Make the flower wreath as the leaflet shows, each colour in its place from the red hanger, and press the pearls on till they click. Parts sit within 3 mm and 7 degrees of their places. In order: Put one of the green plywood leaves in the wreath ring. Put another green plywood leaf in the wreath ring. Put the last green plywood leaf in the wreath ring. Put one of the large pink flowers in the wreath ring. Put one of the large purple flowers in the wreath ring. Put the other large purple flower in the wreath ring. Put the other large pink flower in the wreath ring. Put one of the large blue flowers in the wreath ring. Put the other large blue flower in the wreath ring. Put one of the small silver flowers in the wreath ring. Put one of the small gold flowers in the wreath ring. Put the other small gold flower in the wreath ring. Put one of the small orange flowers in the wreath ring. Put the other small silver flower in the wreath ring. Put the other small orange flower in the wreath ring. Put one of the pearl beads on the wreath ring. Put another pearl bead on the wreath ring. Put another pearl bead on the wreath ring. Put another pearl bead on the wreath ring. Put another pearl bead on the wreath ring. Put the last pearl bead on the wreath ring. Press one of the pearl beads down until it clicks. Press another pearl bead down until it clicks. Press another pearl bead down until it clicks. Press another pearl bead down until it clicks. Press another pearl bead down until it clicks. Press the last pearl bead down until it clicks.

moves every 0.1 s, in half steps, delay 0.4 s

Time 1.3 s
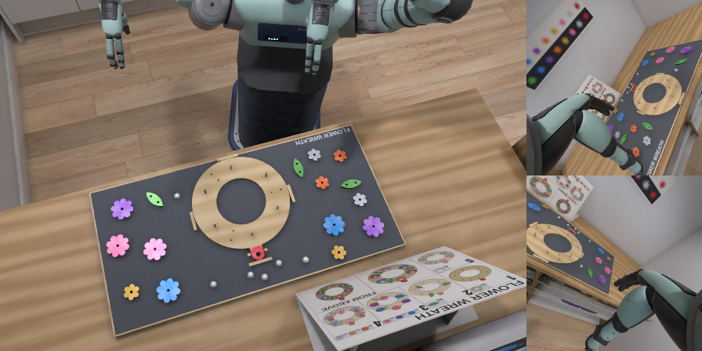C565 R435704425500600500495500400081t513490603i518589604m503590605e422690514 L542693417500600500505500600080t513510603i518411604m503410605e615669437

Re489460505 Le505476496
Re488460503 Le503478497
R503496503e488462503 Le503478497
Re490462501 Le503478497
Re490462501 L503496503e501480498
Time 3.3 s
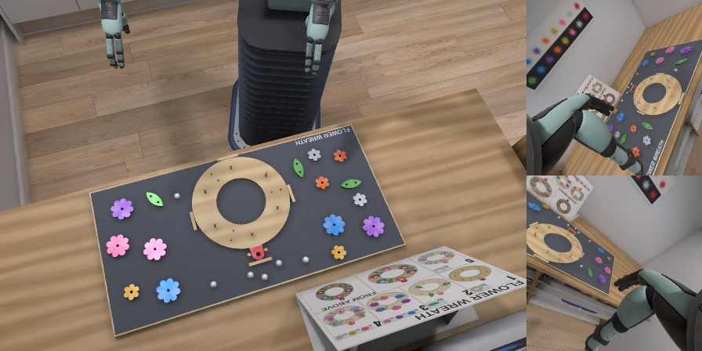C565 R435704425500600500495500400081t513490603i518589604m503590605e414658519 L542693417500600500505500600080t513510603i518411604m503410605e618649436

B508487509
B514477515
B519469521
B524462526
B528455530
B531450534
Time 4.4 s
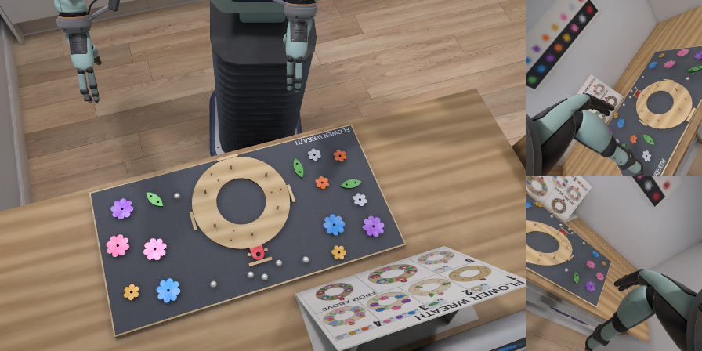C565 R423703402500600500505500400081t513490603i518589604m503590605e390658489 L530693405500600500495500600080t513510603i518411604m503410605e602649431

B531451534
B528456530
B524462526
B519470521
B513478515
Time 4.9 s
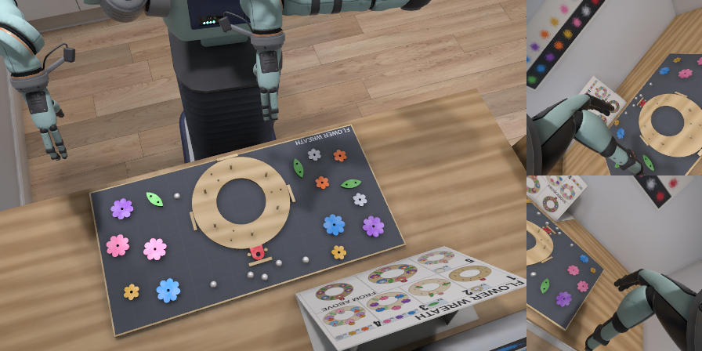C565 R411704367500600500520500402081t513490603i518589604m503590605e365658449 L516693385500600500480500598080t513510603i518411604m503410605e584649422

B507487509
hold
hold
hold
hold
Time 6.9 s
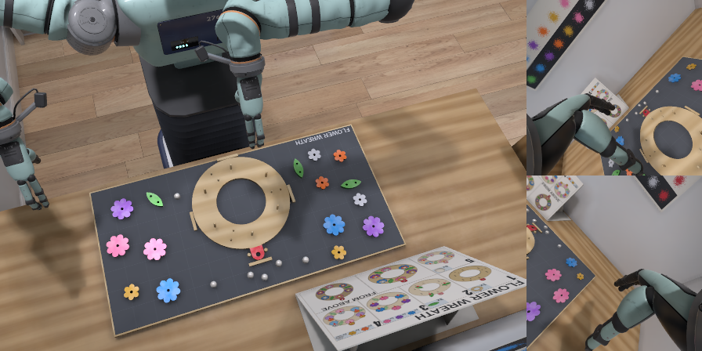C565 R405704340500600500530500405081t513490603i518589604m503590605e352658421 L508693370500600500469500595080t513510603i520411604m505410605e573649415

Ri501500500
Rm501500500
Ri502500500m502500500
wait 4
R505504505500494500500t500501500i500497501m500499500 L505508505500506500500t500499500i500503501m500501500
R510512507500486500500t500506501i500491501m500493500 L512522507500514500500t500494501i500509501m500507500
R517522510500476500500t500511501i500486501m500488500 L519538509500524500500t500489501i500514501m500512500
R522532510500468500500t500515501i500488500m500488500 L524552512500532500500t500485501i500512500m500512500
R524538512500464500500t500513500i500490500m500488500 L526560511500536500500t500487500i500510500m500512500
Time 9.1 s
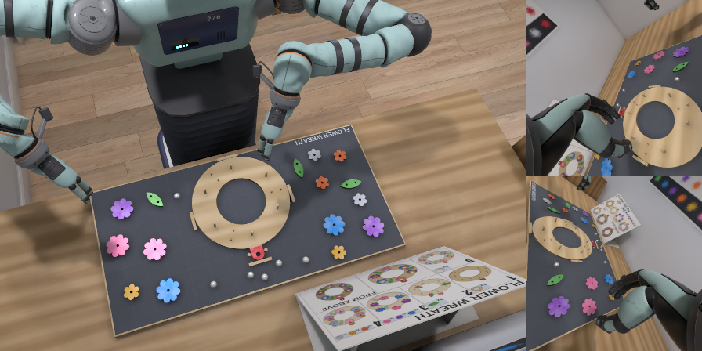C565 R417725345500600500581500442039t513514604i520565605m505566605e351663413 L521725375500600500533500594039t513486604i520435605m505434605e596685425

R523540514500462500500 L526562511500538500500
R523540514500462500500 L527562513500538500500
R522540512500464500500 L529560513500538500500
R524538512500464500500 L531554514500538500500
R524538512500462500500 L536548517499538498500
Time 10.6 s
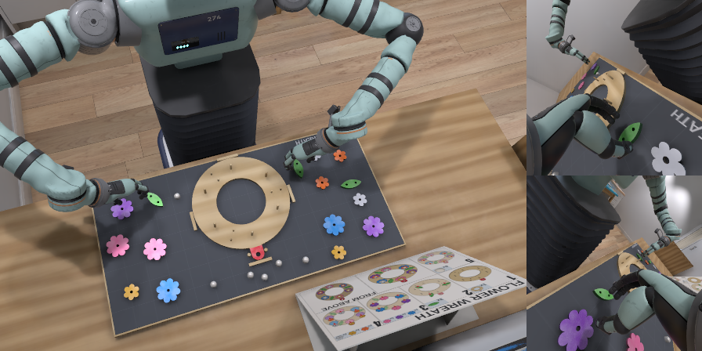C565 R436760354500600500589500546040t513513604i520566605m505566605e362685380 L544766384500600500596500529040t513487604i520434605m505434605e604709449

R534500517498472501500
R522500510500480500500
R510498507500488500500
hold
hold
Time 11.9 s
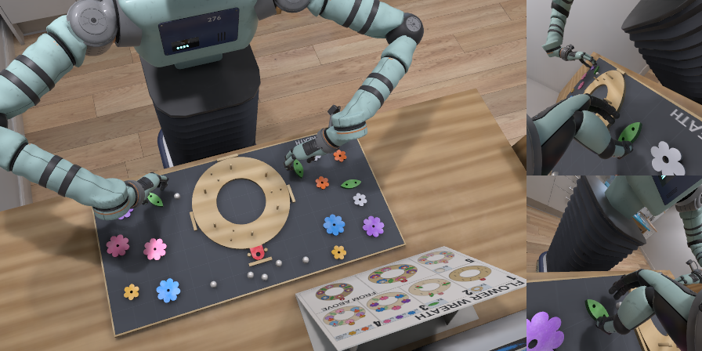C565 R448766359500600500562500578040t513513604i520566605m505566605e375694368 L544766384500600500596500529040t513487604i520434605m505434605e604709449

L498500501
L500504500
L500506500
L500506500
L501508502
L499508502
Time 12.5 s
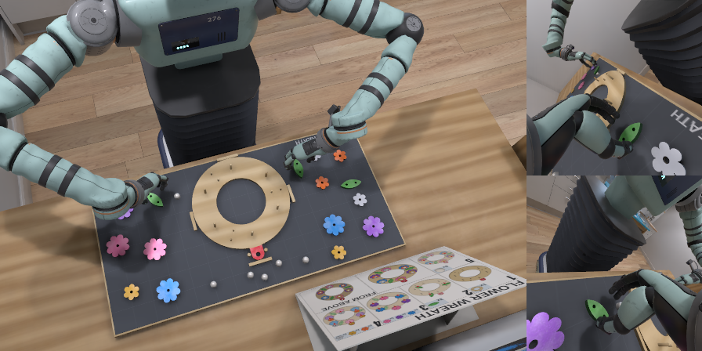C565 R447765359500600500562500578040t513513604i520566605m505566605e375694368 L544766384500600500596500529040t513487604i520434605m505434605e604709449

L499508502
L499508502
L498508501
L498508501
L501508502
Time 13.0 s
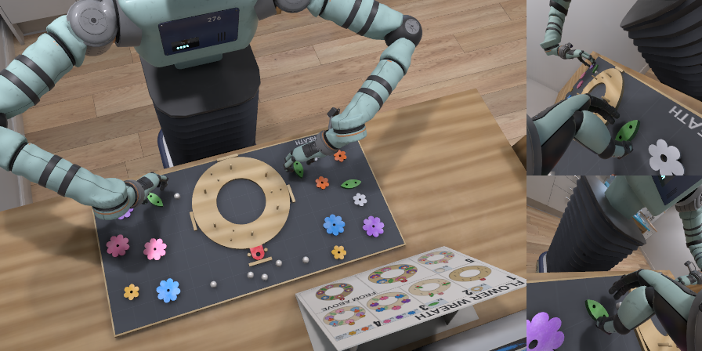C565 R447765359500600500562500578040t513513604i520566605m505566605e375694368 L544768383500600500596500529040t513487604i520434605m505434605e604711449

L501508502
L501506502
L499506502
L499506502
L501498502m500499500
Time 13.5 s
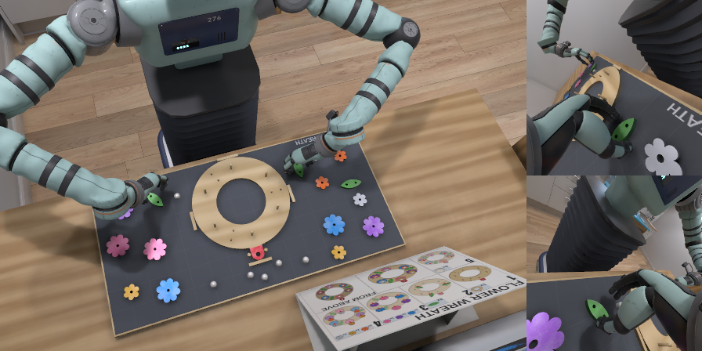C565 R447765359500600500562500578040t513513604i520566605m505566605e375694368 L544771383500600500596501529040t513487604i520434605m505434605e604713449

hold
hold
L499498502
hold
hold
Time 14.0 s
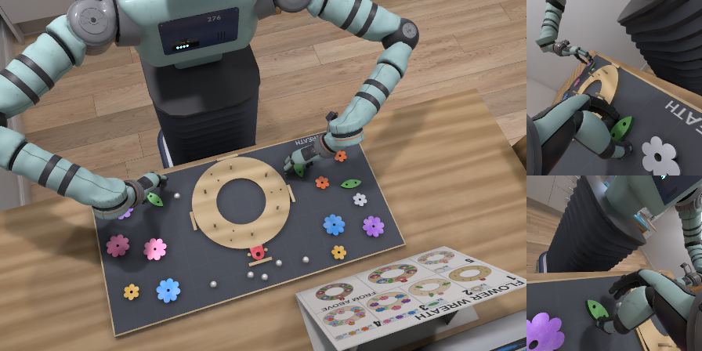C565 R447765359500600500562500578040t513513604i520566605m505566605e375694368 L544773383500600500596500529040t513487604i520434605m505434605e603713449

Lt500498500i500501500m500501500
Lt500495500i500505500m500505500
hold
Li500504500m500505500
Lt500496500i500504500m500505500
Lt500496500i500504500m500505500
Lt500495500i500504500m500505500
Lt500495500i500504500m500505500
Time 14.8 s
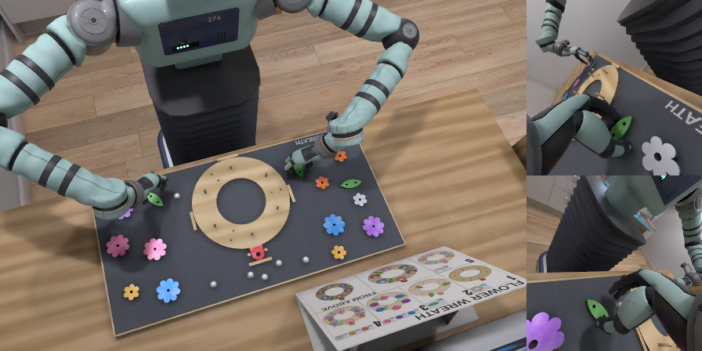C565 R447765359500600500562500578040t513513604i520566605m505566605e375694368 L544773383500600500596500529035t513486604i520438605m505438605e603713449

L498498501500500500500t500494500i500504500m500505500
Lt500494500i500504500m500505500
Lt500494500i500504500m500505500
Lt500498500i500504500m500501500
Lt500496499i500501500m500501500
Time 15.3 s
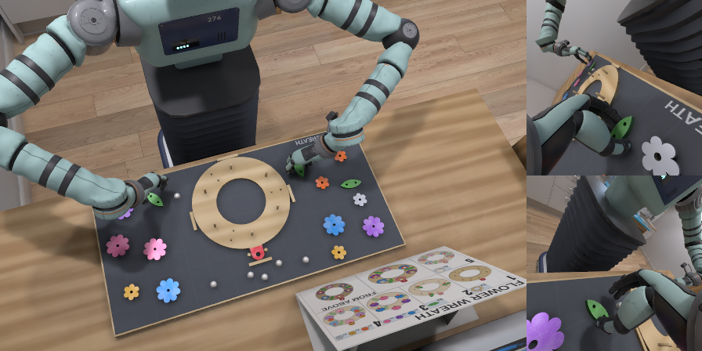C565 R447765359500600500562500578040t513513604i520566605m505566605e375694368 L544773383500600500596500529027t513484605i520443605m505444605e603713449

Lt500490498i500502499m500503498
Lt501484496i499504498m500506497
Lt502480494i499507497m500508496
L499498502i499507498
L499484502t501482495m499508497
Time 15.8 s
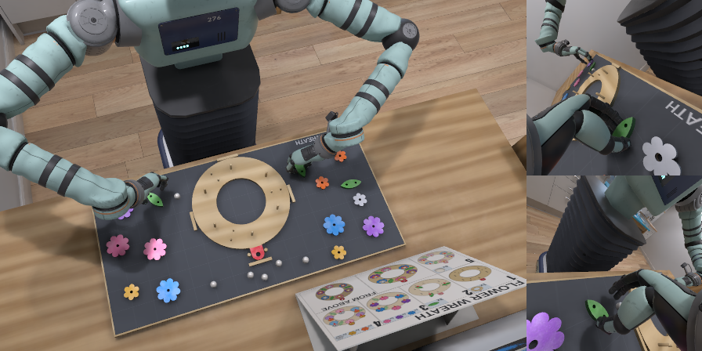C565 R447765359500600500562500578040t513513604i520566605m505566605e375694368 L544773383500600500596500529020t513481605i520447605m505449606e603713448

L499466502500498500500m499509496
L485448500500492500500i499508497
L468436497500484500500
L441448492500480500500
L418472488500480500500
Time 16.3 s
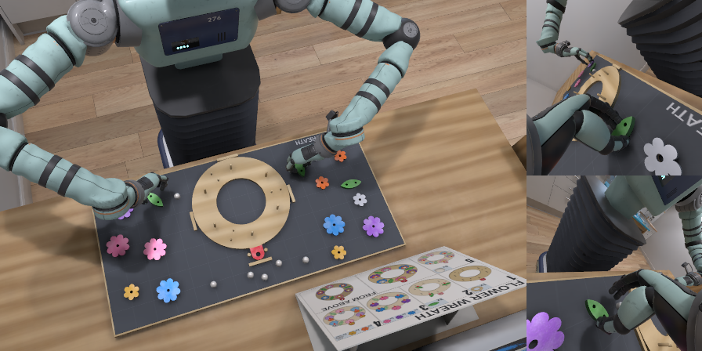C565 R447765359500600500562500578040t513513604i520566605m505566605e375694368 L544772383500600500596500529018t513478604i520447605m506449605e603713449

L407488487500480500500
L405494488498478501500
L406496489498478501500
L406496489501478502500
L405496488500478500500
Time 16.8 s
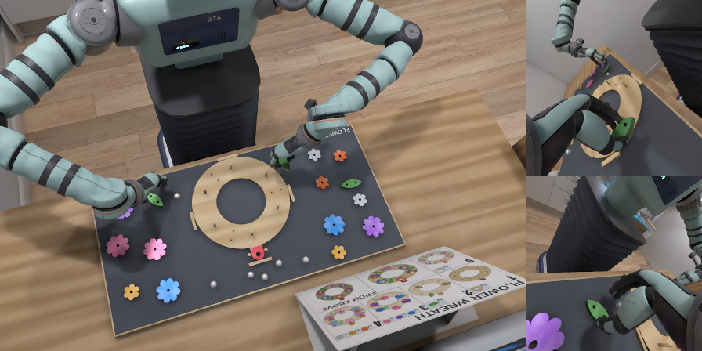C565 R447765359500600500562500578040t513513604i520566605m505566605e375694368 L529759381500600500590499544018t513479604i520448605m506449605e603708442

L405498488498480501500
L407506489498480501500
L412514490498478501500e421546448
L438526495498482501500
L471536500498488501500t503483495i499507498
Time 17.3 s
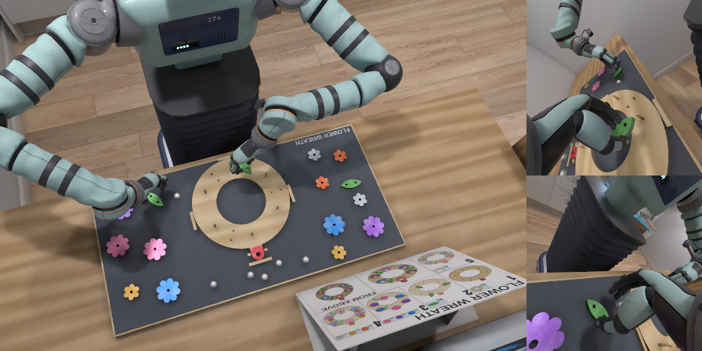C565 R447765359500600500562500578040t513513604i520566605m505566605e375694368 L503759377501600501579499562018t513479604i520448605m506449605e590716422

L492528502500492500500
hold
hold
hold
L501498502
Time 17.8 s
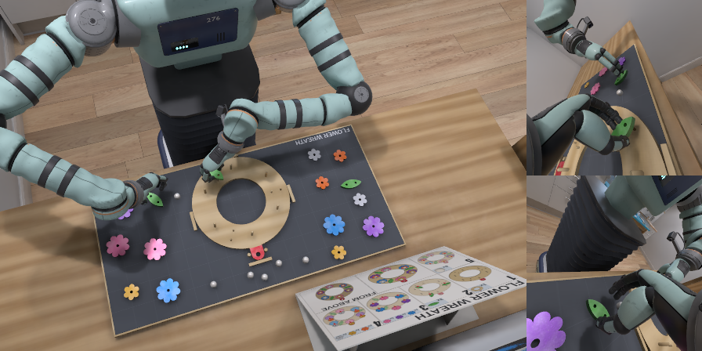C565 R447765359500600500562500578040t513513604i520566605m505566605e375694368 L486766375501600500568500573018t513479604i520447605m506449605e574727412

R500500500 L500498500500510500500
R501504498 L499498498500522500500
R501506498 L500500500500518500500
R502506499 L501504502500508500500
R501506502 L501506502
R501506504 L501506502
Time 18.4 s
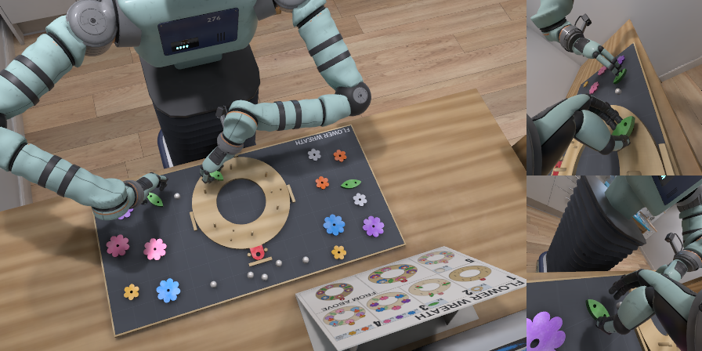C565 R447766359500600500562500578040t513513604i520566605m505566605e375694368 L486767374501600500570499572018t514479604i520447605m506449605e573727412

R501506504 L501506504
R501506502 L501506504t500483496
R501506502 L501506502
R501506502 L501504502
R501506502 L501502502
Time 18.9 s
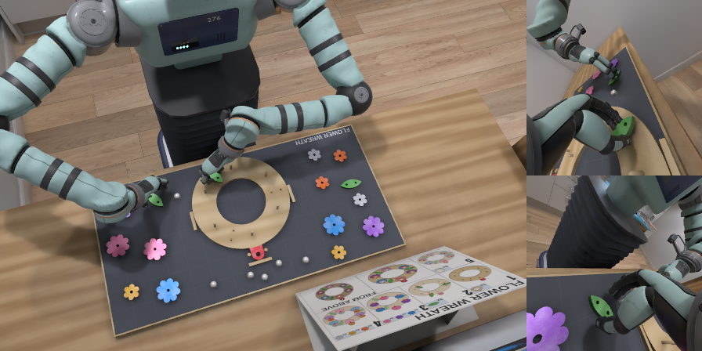C565 R447768358500600500562500578040t513513604i520566605m505566605e375696368 L486768374501600500576499566018t514479604i520447605m506449605e574727412

R501506504
R501506504
R501506502
R501504502
hold
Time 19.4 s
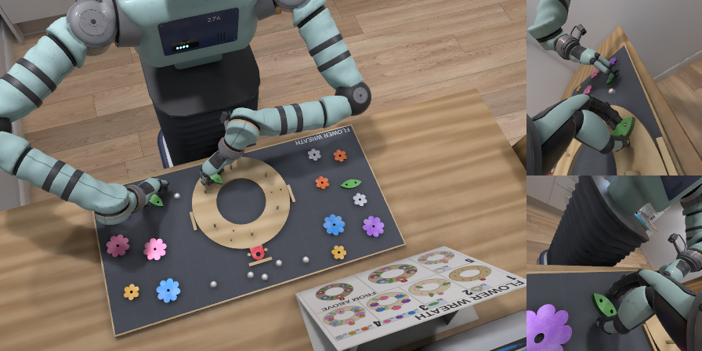C565 R447771358500600500562500578040t513513604i520566605m505566605e376697367 L486770374501600500576499566018t513479605i520447605m506449605e573728413

hold
Rt500505500i500496500m500496500 Lt501489498i499505499m499506498
Ri500495500m500495500 Lt500498500i500501500m500501500
Ri500495500 Lt500501500i500499500m500499500
Rt500504500i500495500m500495500 Lt500501500i500498500m500498500
Rt500504500i500496500m500495500 Lt500502500i500498500m500498500
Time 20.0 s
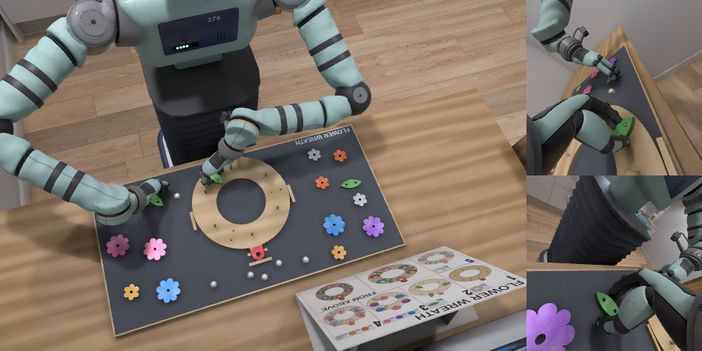C565 R447773358500600500562500578040t513513604i520566605m505566605e376698367 L486770374501600500575499566018t513479605i520447605m506449605e573728412

Ri500496500m500495500 Lt500503500i500497500m500497500
Rt500504500i500496500m500495500 Lt500506500i500494500m500491500
Rt500504500i500496500m500495500 Lt500506499m500490499
Rt500504500i500495500m500495500 Lt500505499i500496500m500491499
Rt500499500i500497500m500495500
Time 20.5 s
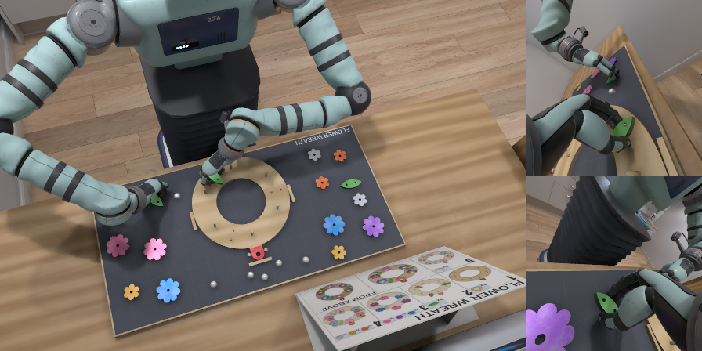C565 R447773358500600500562500578026t513520604i520558605m505559605e376698367 L486770374501600500575499566022t513480605i520445605m506447605e573728412

Rt500505499m500497499 Lt500498500i500498500m500500501
Rt501512497i499496499m500496498 Li500498500m500502501
Rt502518495i499494498m500494497 Li500498500
Lt500498500m499502500
R501492502t501517495i499491497m499491497 L503492503m499502500
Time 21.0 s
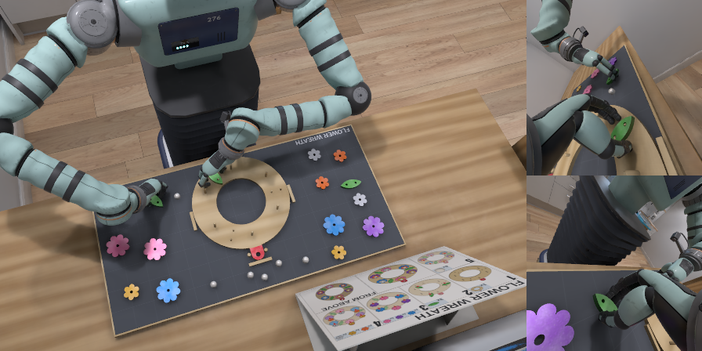C565 R447772358500600500562500578021t513521605i520554606m505554606e376698367 L486770374501600500576499566036t513486604i520440605m506435604e573728413

R501476502500502500500t501516495 L503474503500498500500m499502500
R506460500500508500500 L513456502500492500500m500501500
R514448498500518500500 L540446501500482500500
R526446490500528500500 L569452501500474500500i500501500
R545456483500532500500 L594472500500470500500
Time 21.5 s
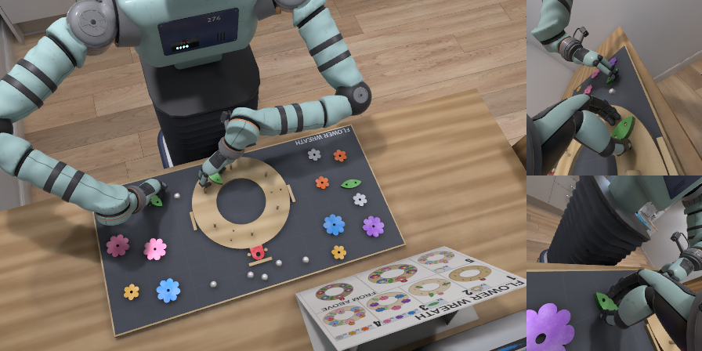C565 R447772358500600500562500578018t513523604i520554605m505554605e376698367 L486769374501600500575499566033t513483604i520438605m505438605e574728412

R560472477500534500500 L606490501500466500500
R565486473500534500500e537496475 L610498500500466500500
R565496471499534498500 L610498498500468500500
R565498471498534499500 L610498498500466500500
R565496471498534499500 L608498500500466500500
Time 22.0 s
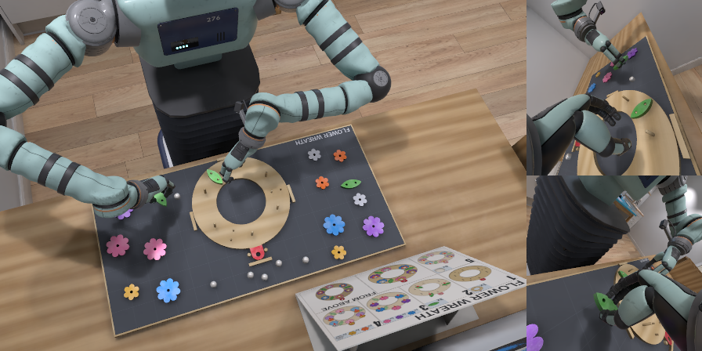C565 R455760355500600500578500562018t513523604i520554605m505554606e375692367 L503759374501600500559500580032t513483604i520439605m505439605e584720417

R565496471499534498500 L608498500499466498500
R565498473500534500500 L608498500499468498500
R565498471498534499500 L608498498500468500500
R567498471498534499500 L608498498500466500500
R565498471498534499500 L608498498499466498500
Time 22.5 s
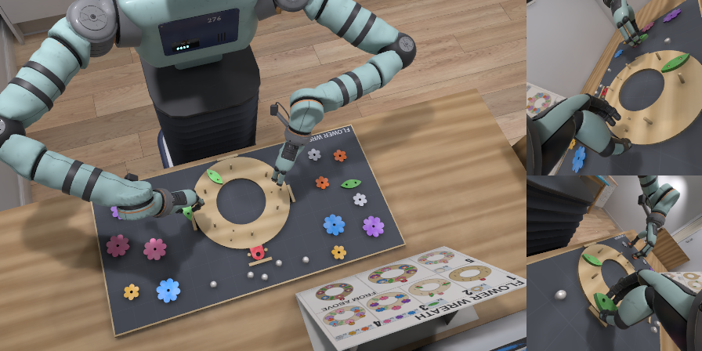C565 R473759346500600500594500534018t513523604i520554605m505554606e386692361 L533759373500600500531500595032t513483604i520439605m505439605e600713437

R563502472498536499500 L606502499499466498500
R557514475498536501500e567488487 L604510500499466498500
R546526481498532501500e560494491 L589520500499470498500
R526532488498524499500e540504495 L554534501500476500500
R507528496498516499500 L519536501500484500500
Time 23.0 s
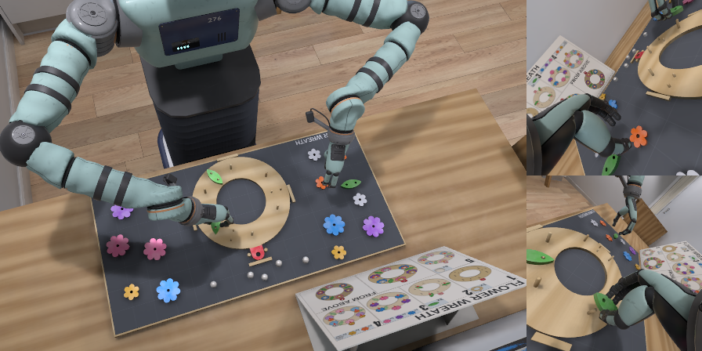C565 R489759339500600500600500505018t513523604i520554605m505554606e400691355 L561759372499600500503500600031t513483604i520439605m505439605e606704454

R498514501 L502518499499492498500
R496502501499502498500 L496502501
hold
hold
hold
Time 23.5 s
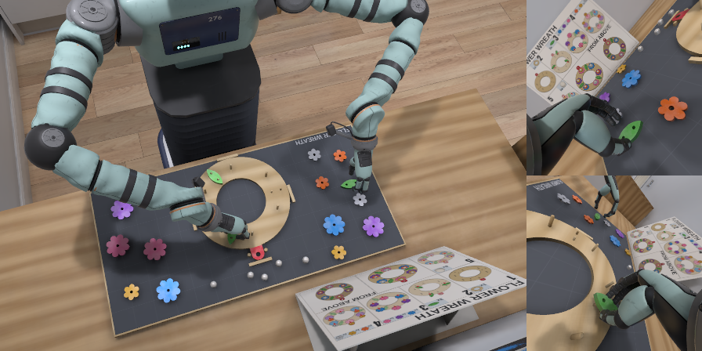C565 R500766334500600500598500479018t513523604i520554605m505554606e413690353 L580767372499600500477500597031t513483604i520439605m505439605e607704460

hold
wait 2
R497498503 L496498501
R497500505500498500500 L496500501
R497502503 L498504501
R497504503 L498506501
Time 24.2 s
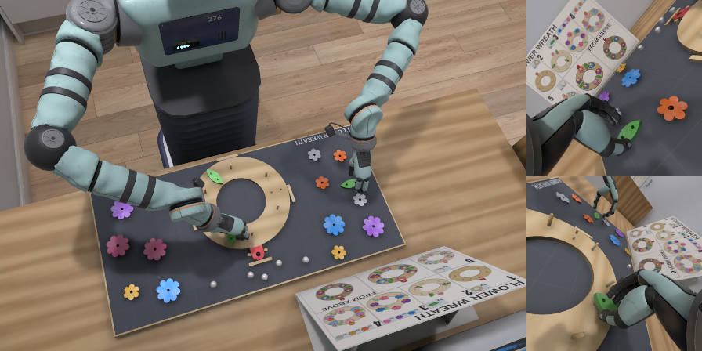C565 R500767334500600500598500479018t513523604i520554605m505554606e413690353 L580768372500600500477500597031t513483604i520439605m505439605e607705460

R497506503 L498506501
R499508502 L498506501
R499508502 L499506502
R499508502 L497506503
R499506502 L496506501
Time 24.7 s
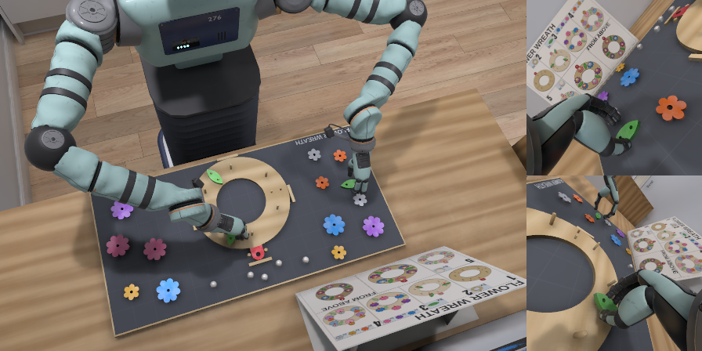C565 R499768334500600500598500480018t513523604i520554605m505554606e412691353 L580769372500600500477500597031t513483604i520439605m505439605e607706459

L498506501
Rt500516495 L498504501
hold
L499498502
hold
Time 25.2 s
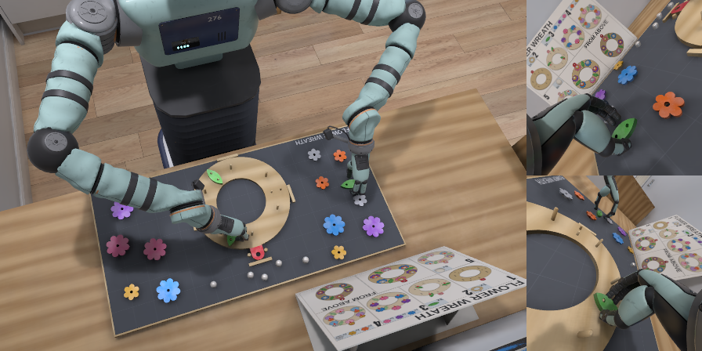C565 R500770334500600500598500480018t513523604i520554605m505554605e413693353 L580772372500600500477500597031t513483604i520439605m505439605e606708459

hold
hold
Rt500510498i499495499m500495498 Lt500496500i500504500m500504500
Rt500502500i500499500m500499500 Lm500505500
Rt500499500i500501500m500501500 Lt500496500i500504500m500505500
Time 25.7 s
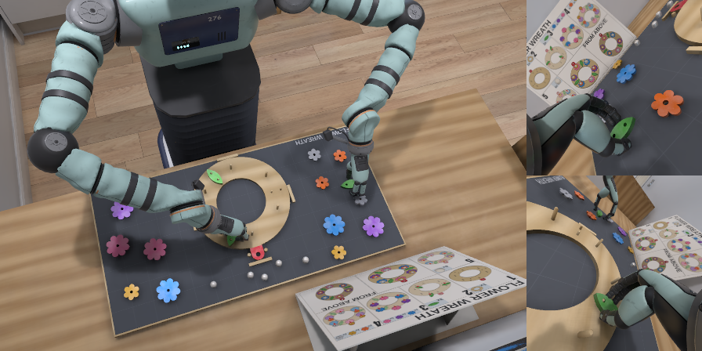C565 R500770334500600500598500480018t513523604i520554605m505554605e413693353 L580773372500600500477500597031t513483604i520439605m505439605e606708459

Rt500499500i500502500m500502500 Lt500496500i500504500m500505500
Rt500499500i500502500m500502500 Li500504500m500505500
Rt500498500i500503500m500503500 Lt499496500i500504500m500503500
Rt500492500i500507500m500509500 Lt500499500i499500500m500501500
Rt500486499i500511499m500515499 Lt500493498i499502499m500503498
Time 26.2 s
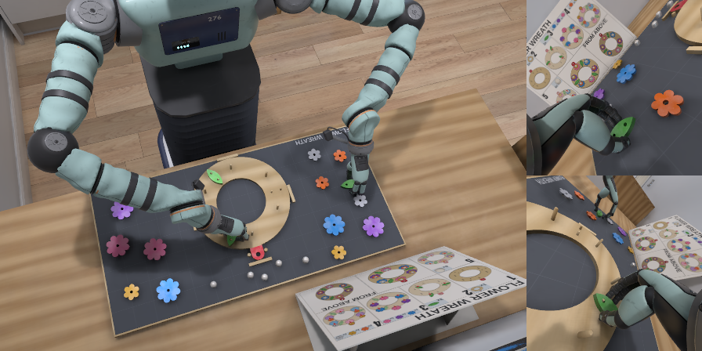C565 R500770334500600500598500480020t512522605i520554606m505554606e413693353 L580773372500600500477500597024t513479604i520443605m505443605e606708459

Rt500486499i500509500m500515499 Lt501486496i499505498m500506497
Rt500492500m501511499 Lt501484495i499507498m500508497
Rt500500501m501502500
Rt500503500m500496500 Li499508498m500508497
Ri500501500m500495501
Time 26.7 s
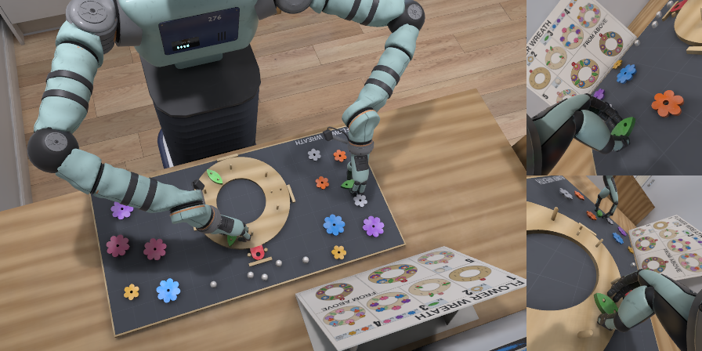C565 R500770334500600500598500480035t512515605i520562605m505564605e413693353 L580773372500600500477500597020t513478605i520445605m505446606e606708459

Rm500500501
Rt500501500m500498500
hold
R497492503 L498490501
R497474503 L498472501
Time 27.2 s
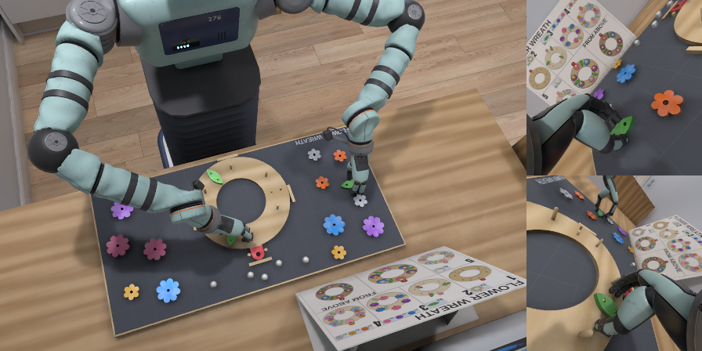C565 R500770334500600500598500480045t512510604i520567605m505569605e413693353 L580773372500600500477500597018t513476604i520446605m506446605e606708459

R488458501500502500500 L490454501
R466448497500506500500 L468438499500498500500
R441450496500508500500 L445438495
R417470494500510500500 L419460492500496500500
R404488492500512500500e427482521 L403482488
R401498489501512502500e428486525 L397494488502498499500
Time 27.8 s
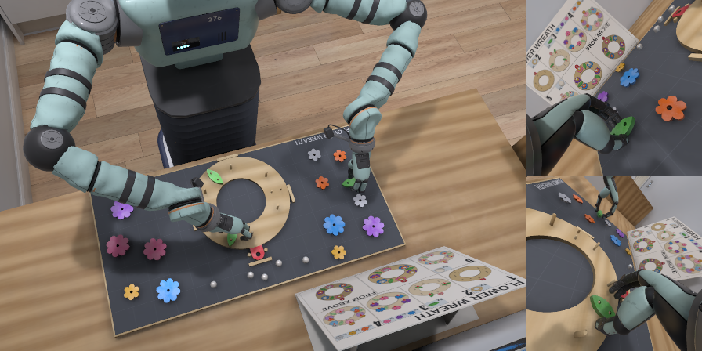C565 R499766334500600500598500479044t512511604i520568605m505567605e411690353 L579768372500600500477500597018t513476604i520446605m506446605e607705459

R401500489502512501500e428490531 L397496488502496499500e466540416
R402498491502512499500e429490537 L397496488500496500500e457536415
R400496493500512500500 L397500490e449536417
R401498495501512502500 L400508491500498500500
R402498492501510502500 L415516493500496500500
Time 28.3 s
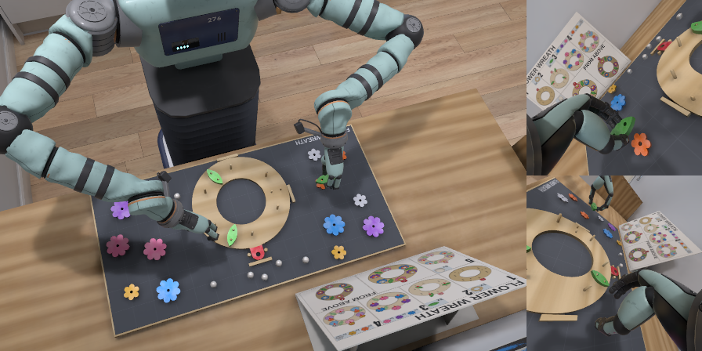C565 R477759332500600499595499469044t513511604i520568605m505567605e392683359 L557759369500600500474500597018t513476604i520446605m506446605e603711445

R404498490501510502500 L449532496
R406502491501512502500 L479536500
R410512492500512500500 L497520503
R426522494500510500500 L503502503498500501500
R455534496501508502500
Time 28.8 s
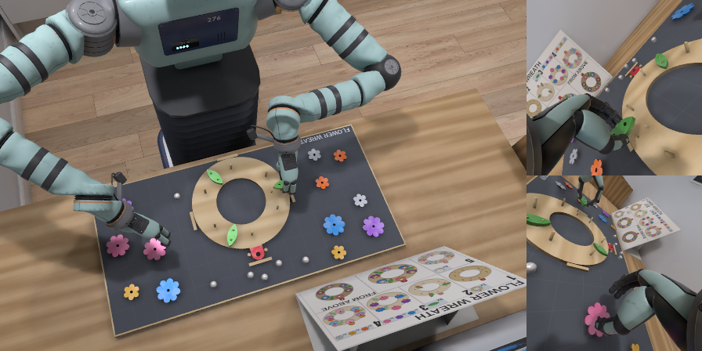C565 R450759329500600500591499459044t513511604i520568605m505567605e373680371 L530761366500600500470500596018t513476604i520446605m506446605e590721424

R481534499501506502500
R496518501
hold
hold
hold
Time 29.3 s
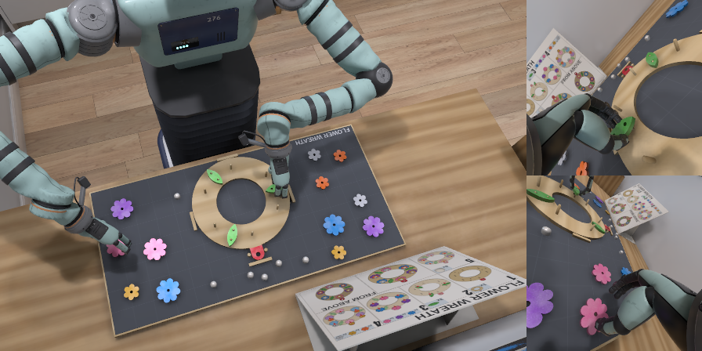C565 R428764326500600500587500450044t513511604i520568605m505567605e363681380 L528766365500600500470500595018t513476604i520446605m506446605e587724424

hold
hold
hold
R503496503 L503498503
hold
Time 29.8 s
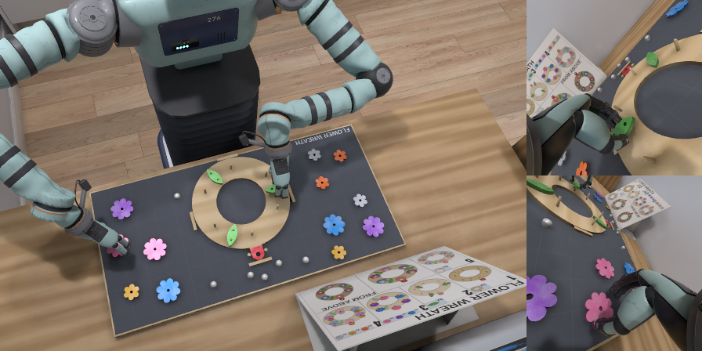C565 R428767326500600500586500449044t513511604i520568605m505567605e364682379 L528766365500600500470500595018t513476604i520446605m506446605e587724424

Lt502485496i500507498m499509497
L501496502
Rt500498500i500502500m500502500
R502500501t500493500i500507500m500508500 L501498502
R502504501t500491500i500509500m500509500 L501500502500502500500
R501506502 L501504502
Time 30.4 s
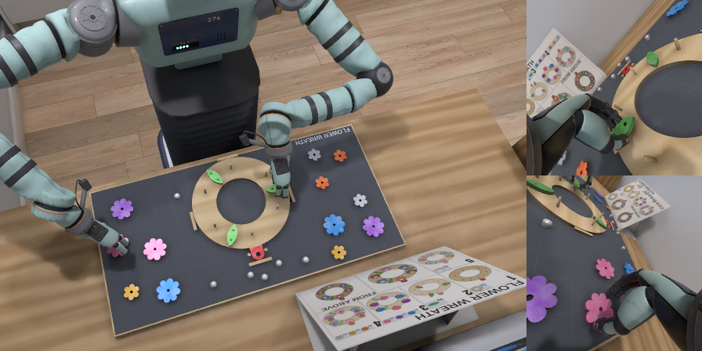C565 R428767326500600500586500449044t513511604i520568605m505567605e364682379 L528767365500600500470500595018t513477604i520446605m506446605e587724424

R501506502 L501506502
R501506502 L501508502
R501506502 L501508502
R501506504 L501508502
R501506504 L501506502
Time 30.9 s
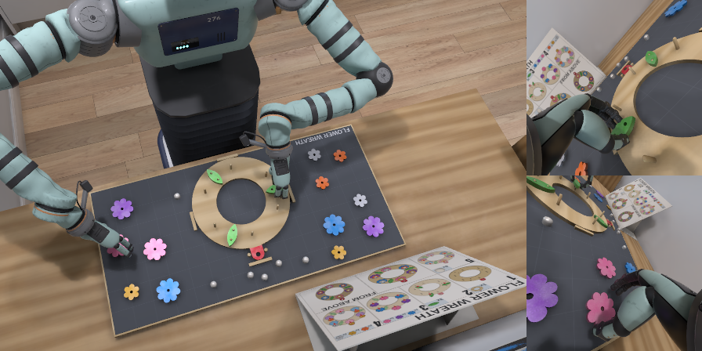C565 R428769326500600500586500449060t512503604i520576606m505576605e364683378 L528767365500600500471500596018t514477604i521446605m506447605e587725424

R502506501 L501504504
R502506501
R501504502
Re503496497 L501496502
hold
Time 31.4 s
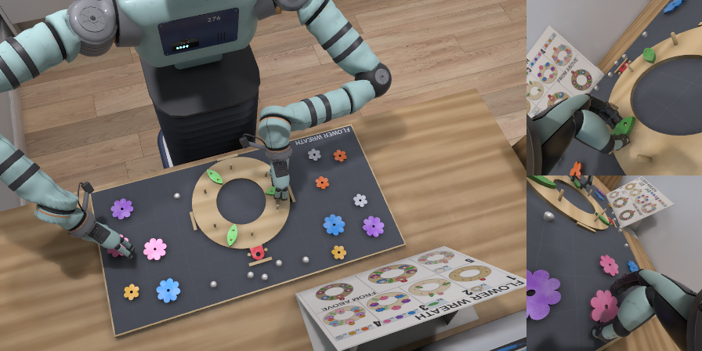C565 R428771326500600500586500449062t512502604i520577605m505577605e364684378 L528770365500600500471500596018t514477604i521446605m506447605e587726425

hold
R501498504
hold
Rt500506500i500496500m500495500 Lt500491498i499504499m499505498
Lt500498500i500501500m500501500
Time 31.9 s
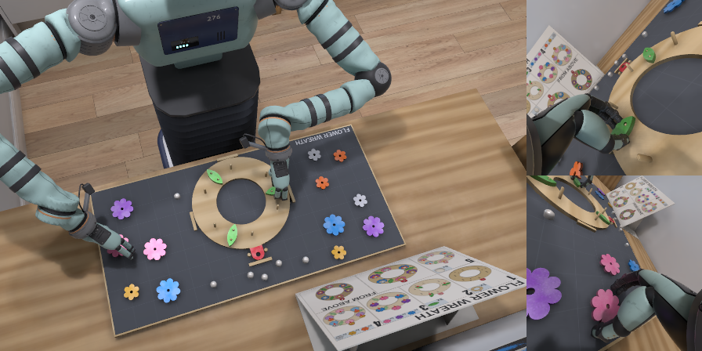C565 R428773326500600500586500449062t512502604i520577605m505577605e365684377 L528770365500600500471500596018t514477604i521446605m506447605e587726425

Rt500506500i500496500m500495500 Lt500501500i500499500m500499500
Rt500505500i500495500m500495500 Lt500501500i500498500m500498500
Rt500505500i500495500m500495500 L501498502t500501500i500498500m500498500
Rt500500501i500495500m500498500 Lt500502500i500497500m500497500
Rt500501500i500499500 Lt500507500i500493500m500491500
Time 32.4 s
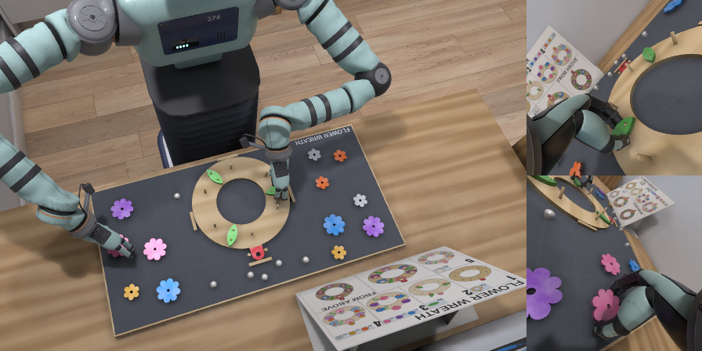C565 R428773326500600500586500449054t513507604i520574605m505573605e365684377 L528770365500600500471500596020t514478605i521446605m505446606e587726425

Rt501509500i500498500m500497500 Lt499511499i500490500m500486499
Rt501516498i499495499m500494499 Lt499509500i500491500
Rt501518498i499493500m500492499 Lt499504500
Lt500501500i499498500m500499500
Rt501517497i500491499m500490498 Lm500501501
